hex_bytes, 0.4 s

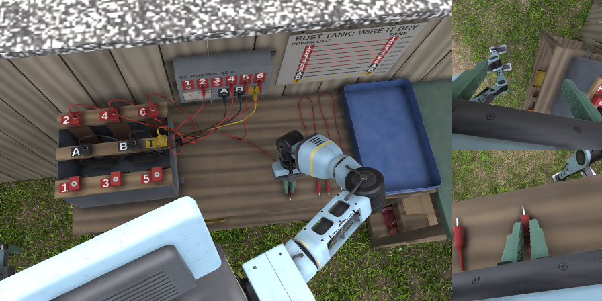R 236 1297 290, 9 83 -54, -99 0 -17, 11. L -522 974 -3, 1 100 0, -9 0 100, 110. Base. Camera 2075, 1 95 32, 100 -1 0

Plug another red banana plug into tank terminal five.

88580B7377E37FA7C8FFA800800800800800800000800800800
